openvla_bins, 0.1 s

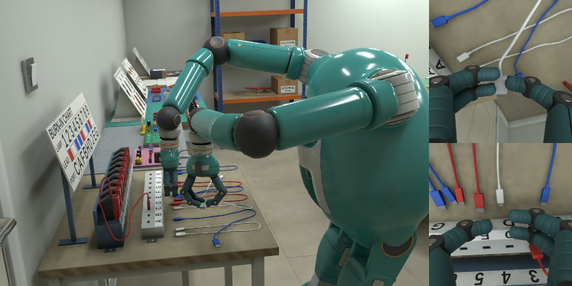R -134 155 1359, 1 96 27, 12 27 -96, 19, tips 0 -18 129, 12 17 131, -12 18 131. L -28 171 1200, 3 98 22, 96 4 -29, 7, tips 0 14 129, 12 -9 130, -12 -13 131. Base. Camera 587, -4 -96 -29

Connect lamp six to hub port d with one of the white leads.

131 127 128 128 126 127 38 128 128 128 128 128 128 128 128 128 128 128 128 128 128 128 0 128 128 128 128 128 128 128 128 128 128 128 128
